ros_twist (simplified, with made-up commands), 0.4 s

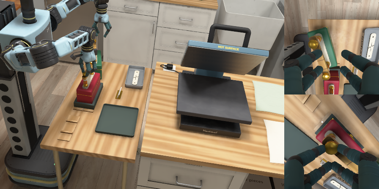R 371 -79 208, 0 0 -100, -70 72 0, 18, tips 18 -17 130, 19 17 131, -19 5 127, -19 -5 126. L 361 267 261, 0 0 -100, 100 -1 0, 35, tips 18 26 131, 19 -25 131, -19 -25 131, -19 25 131. Base. Camera 736 -1334 1090, -4 79 -61, 99 12 9

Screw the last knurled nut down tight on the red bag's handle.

right_twist: {linear: {x: 0.005, y: -0.004, z: 0.000}, angular: {x: 0.01, y: 0.00, z: -0.29}}
right_gripper: {position: 0.003}
right_thumb: {thumb_x: 0.000, thumb_y: 0.000, thumb_z: 0.000}
right_index: {index_x: 0.000, index_y: 0.000, index_z: 0.000}
right_middle: {middle_x: 0.000, middle_y: 0.000, middle_z: 0.000}
right_ring: {ring_x: 0.000, ring_y: 0.000, ring_z: 0.000}
left_twist: {linear: {x: 0.000, y: 0.000, z: 0.000}, angular: {x: 0.00, y: 0.00, z: 0.00}}
left_gripper: {position: 0.035}
left_thumb: {thumb_x: 0.000, thumb_y: 0.000, thumb_z: 0.000}
left_index: {index_x: 0.000, index_y: 0.000, index_z: 0.000}
left_middle: {middle_x: 0.000, middle_y: 0.000, middle_z: 0.000}
left_ring: {ring_x: 0.000, ring_y: 0.000, ring_z: 0.000}
cmd_vel: {linear: {x: 0.000, y: 0.000}, angular: {z: 0.000}}
